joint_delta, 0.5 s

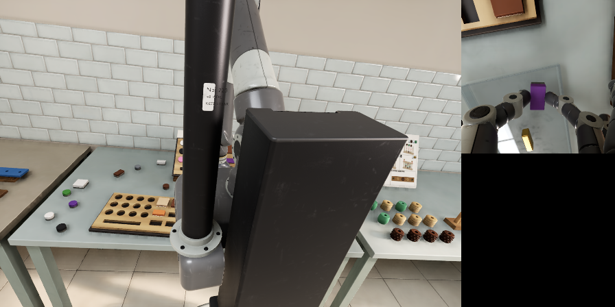R joints -5 39 -1 140 27 -2 4, 391 11 71, 4 -3 -100, 89 -44 5, 20, tips 0 -23 176, 30 111 167, 0 20 178, -30 111 167. Torso joints 880. Base. Camera -347 206 689, 84 -27 -48, -24 -96 11

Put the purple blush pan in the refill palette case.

R255505503496578499569486t500503499i500500500m500494498r500500500 B500500500
